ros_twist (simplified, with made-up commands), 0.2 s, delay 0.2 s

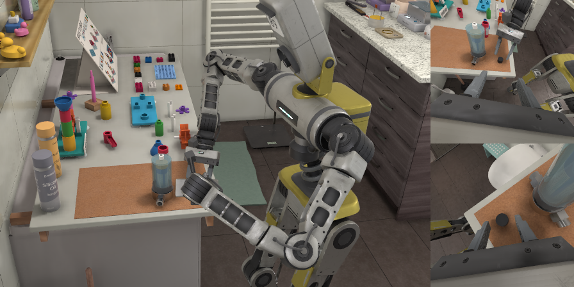R 312 -182 38, 35 46 -82, 80 -60 0, 54. L 384 4 172, -31 -76 -58, -93 38 0, 64. Base. Camera 809 1097 1015, -34 -79 -51, -92 39 2

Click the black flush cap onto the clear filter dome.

right_twist: {linear: {x: 0.010, y: 0.013, z: -0.025}, angular: {x: 0.00, y: 0.00, z: 0.00}}
right_gripper: {position: 0.054}
left_twist: {linear: {x: 0.000, y: 0.000, z: 0.000}, angular: {x: 0.00, y: 0.00, z: 0.00}}
left_gripper: {position: 0.064}
cmd_vel: {linear: {x: 0.000, y: 0.000}, angular: {z: 0.00}}
